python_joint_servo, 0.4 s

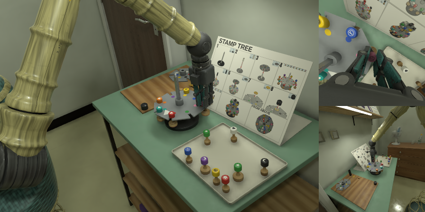R joints 145 -3 -8 104 10 -42 -17, 741 -269 111, 0 0 -100, 8 -100 0, 20. Torso joints 499. Base. Camera -14 -983 779, 51 67 -54, 73 -67 -15
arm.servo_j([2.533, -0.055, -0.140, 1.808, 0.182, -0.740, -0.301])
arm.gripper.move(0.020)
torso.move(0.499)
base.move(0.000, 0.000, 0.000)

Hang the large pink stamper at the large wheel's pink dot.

arm.servo_j([2.538, -0.076, -0.129, 1.828, 0.210, -0.731, -0.304])
arm.gripper.move(0.000)
